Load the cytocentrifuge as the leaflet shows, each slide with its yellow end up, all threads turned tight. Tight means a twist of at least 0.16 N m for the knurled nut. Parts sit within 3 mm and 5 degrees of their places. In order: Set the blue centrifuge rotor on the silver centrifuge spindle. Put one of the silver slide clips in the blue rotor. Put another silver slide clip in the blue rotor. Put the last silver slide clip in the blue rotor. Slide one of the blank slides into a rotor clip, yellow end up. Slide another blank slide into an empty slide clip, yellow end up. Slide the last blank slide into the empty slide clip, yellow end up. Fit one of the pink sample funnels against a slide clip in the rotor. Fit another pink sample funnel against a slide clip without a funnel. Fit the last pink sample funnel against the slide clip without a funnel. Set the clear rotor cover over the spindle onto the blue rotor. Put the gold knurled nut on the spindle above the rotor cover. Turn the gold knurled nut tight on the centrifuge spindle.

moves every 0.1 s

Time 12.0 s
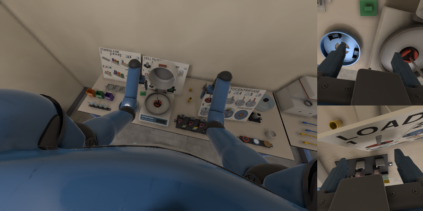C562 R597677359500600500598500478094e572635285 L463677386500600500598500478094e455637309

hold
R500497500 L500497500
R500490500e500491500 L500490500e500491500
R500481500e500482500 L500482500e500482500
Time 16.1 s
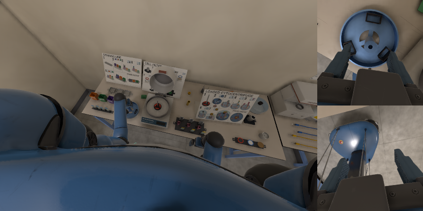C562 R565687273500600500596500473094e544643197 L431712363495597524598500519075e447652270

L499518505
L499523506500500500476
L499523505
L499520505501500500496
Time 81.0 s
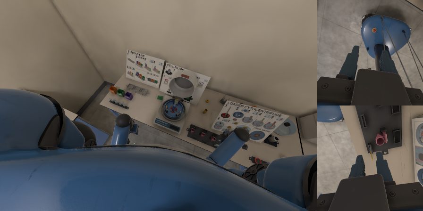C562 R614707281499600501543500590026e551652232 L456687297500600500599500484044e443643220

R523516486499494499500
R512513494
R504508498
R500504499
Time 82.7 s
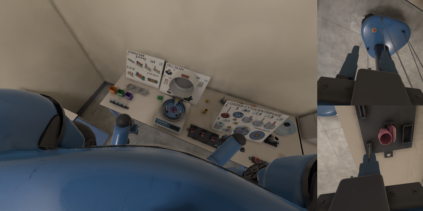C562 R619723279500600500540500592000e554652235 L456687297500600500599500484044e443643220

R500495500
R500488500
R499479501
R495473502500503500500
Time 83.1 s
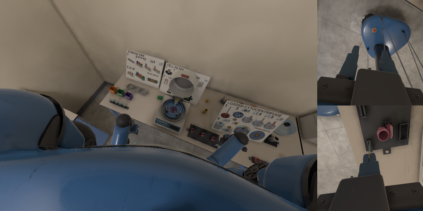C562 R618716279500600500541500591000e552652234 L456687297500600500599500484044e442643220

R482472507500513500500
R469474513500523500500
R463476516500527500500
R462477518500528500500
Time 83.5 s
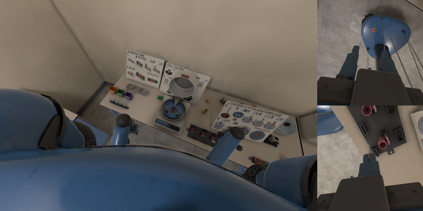C562 R605704285501600500569500572000e548652230 L456687297500600500599500484044e443643220

R462480520500529501500
R463483523501529501500
R464485527501529501500
R465487530500528501500
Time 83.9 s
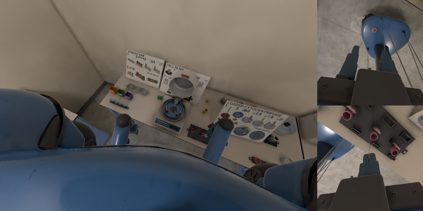C562 R589697296501600500593499536000e549652227 L456687297500600500599500484044e443643220

R466489533500528501500
R466491535500529501500
R466491535500529501500
R466491535500529501500
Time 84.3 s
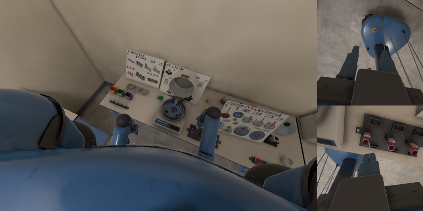C562 R574693311501600499600499493000e554652235 L456687297500600500599500484044e443643220

R466491534501528501500
R466491534501528500500
R466491535500529500500
R466490535500529501500
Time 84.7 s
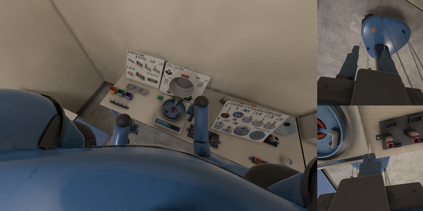C562 R559689327501600500588499452000e555651248 L456687297500600500599500484044e443643220

R466490535501528501500
R467491534501527501500
R472495528500523501500
R480500520500518500500
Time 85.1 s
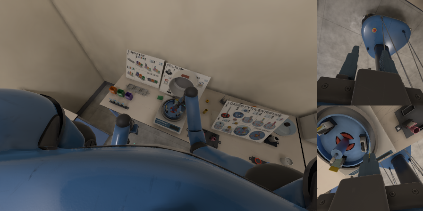C562 R546686340500600499564499423000e553648262 L456687297500600500599500484044e443643220

R489503511500510500500
R496504504
R500503500501500501500
hold
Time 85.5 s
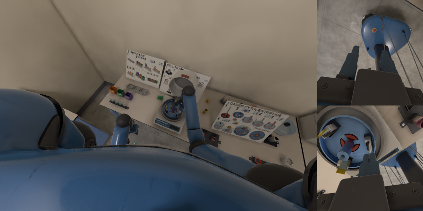C562 R545687342500600500559500419000e552647265 L456687297500600500599500484044e443643220

R500500500
hold
hold
hold
R500501500
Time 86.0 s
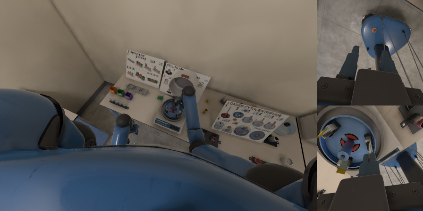C562 R545687342500600500559500419000e552647264 L456687297500600500599500484044e443643220

R500503500
R500505500
R500506500500500499500
R499506499
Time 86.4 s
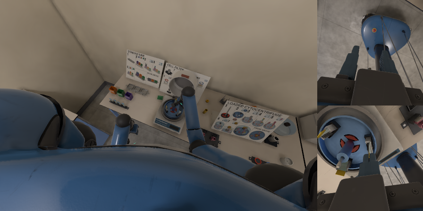C562 R544689342500600500559500419000e552648264 L456687297500600500599500484044e443643220

R499505499
R500505500
R501505500
R500505500
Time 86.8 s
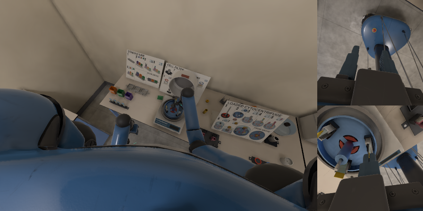C562 R544692342501600500559500419000e552648264 L456687297500600500599500484044e443643220

R500506500
R500506500
R500505500
R500505500
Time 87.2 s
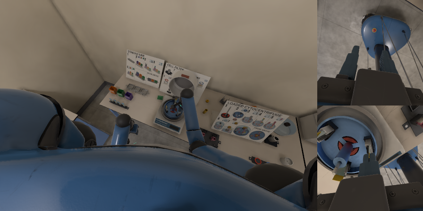C562 R544695342501600500559500419000e552648263 L456687297500600500599500484044e443643220

R500505500
R500505500
R500505500
R500505500
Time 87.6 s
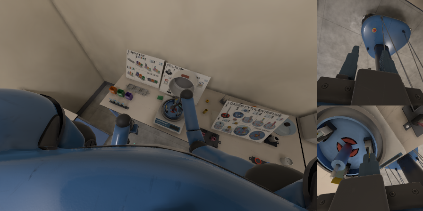C562 R544697342501600500559500419000e552648263 L456687297500600500599500484044e443643220

R500505500
R500505500
R500505500
R500505500
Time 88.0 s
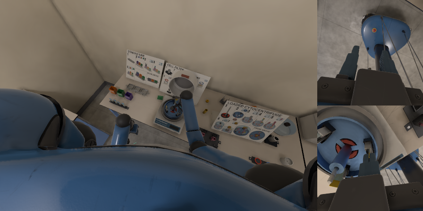C562 R544699342501600500559500419000e552648263 L456687297500600500599500484044e443643220

R500506500
R500506500
R500505500
R500500500
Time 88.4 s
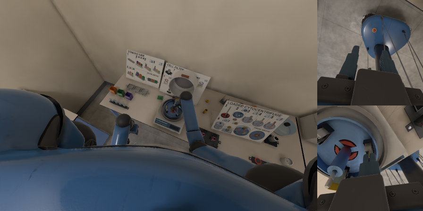C562 R544701342501600500559500419000e552648263 L456687297500600500599500484044e443643220

hold
hold
hold
hold
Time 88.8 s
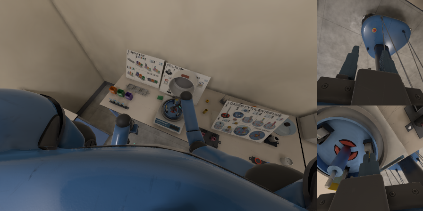C562 R544701342501600500559500419000e552648263 L456687297500600500599500484044e443643220

hold
R500500500500500500510
hold
hold
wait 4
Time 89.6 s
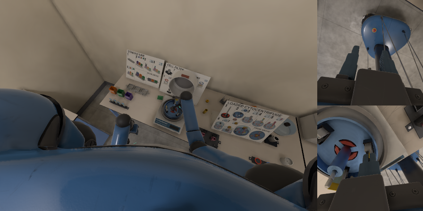C562 R544701342501600500559499419008e552648263 L456687297500600500599500484044e443643220

hold
R500499500
R500493499
R500486499
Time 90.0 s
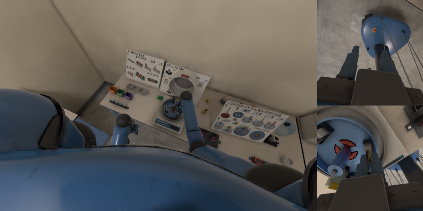C562 R544700342501600500559500419010e552648263 L456687297500600500599500484044e443643220

R503481496500499500500
R507478492500497500511
R516489480500492500500
R525506468500485500520
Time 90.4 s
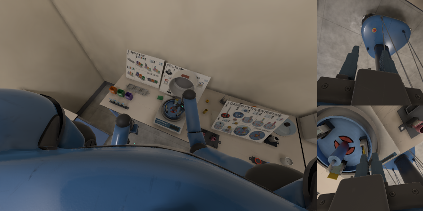C562 R548693337501600500564500423010e553649259 L456687297500600500599500484044e443643220

R531518460500482500500
R534522457500482500529
R534524457500481500500
R533524458499481500507
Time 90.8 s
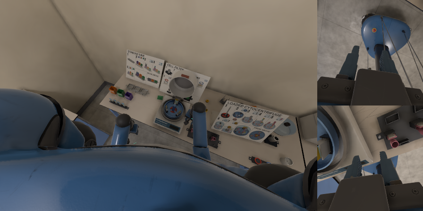C562 R562702319500600501583501445039e555652240 L456687297500600500599500484044e442643220

R528524465499485500500
R520524474500489499500
R511520485500493499500
R504514495
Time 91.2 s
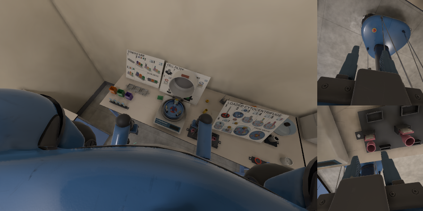C562 R571712307500600500592501461044e553652229 L456687297500600500599500484044e443643220

R501507500
hold
hold
hold
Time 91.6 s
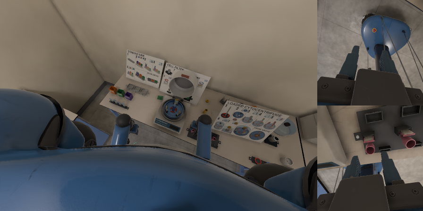C562 R571714307500600500592500461044e553652229 L456687297500600500599500484044e443643220

R501506500500500500497
R501514501500501500493
R501519502
R501520502
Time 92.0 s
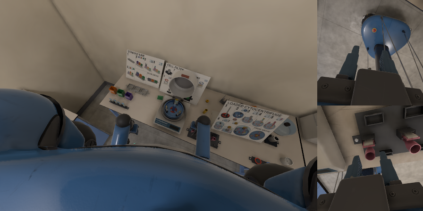C562 R572720307500600500592500460037e553652230 L456687297500600500599500484044e443643220

R501516501501500500495
R501510500501500500493
R500504499500501500493
R500501500500500500493
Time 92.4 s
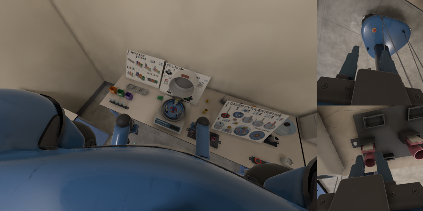C562 R572724307500600500591500459023e553652231 L456687297500600500599500484044e443643220

R500500500500500500493
R500499500500500500493
hold
R500499500
R500494500500500500493
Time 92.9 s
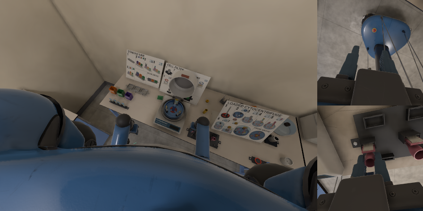C562 R572724307500600500592500460020e553652231 L456687297500600500599500484044e443643220

R500487500500500500504
R500477500
R499469502
R493464512
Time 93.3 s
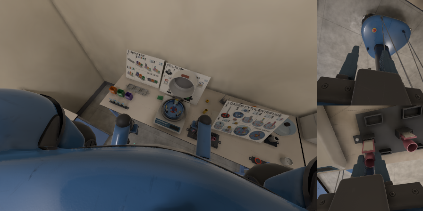C562 R572715308500600501592500460020e553652230 L456687297500600500599500484044e443643220

R486461523
R481460532
R479461537
R477463540
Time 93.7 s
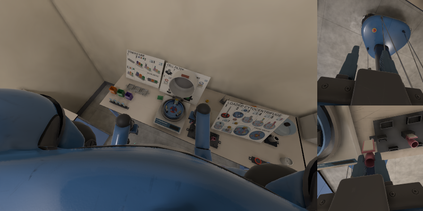C562 R565697321500600501591500460020e555652242 L456687297500600500599500484044e443643220

R476466541
R474473542
R472479543500500500500
R471487546
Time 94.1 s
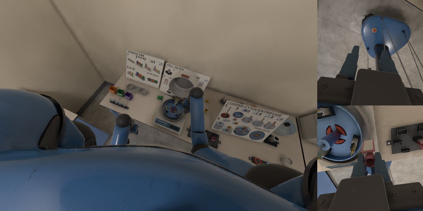C562 R553685340500600500591500460020e554648263 L456687297500600500599500484044e443643220

R470494548
R470500548
R472504544
R481510530
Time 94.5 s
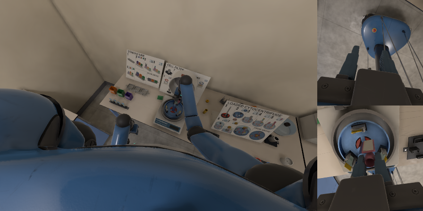C562 R540684361501600499592499460020e549639283 L456687297500600500599500484044e443643220

R492514514
R498513504
R500509500
hold
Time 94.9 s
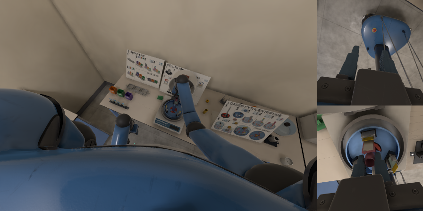C562 R538689365500600500591500460020e548637286 L456687297500600500599500484044e443643220

hold
R500501500
hold
R500500500
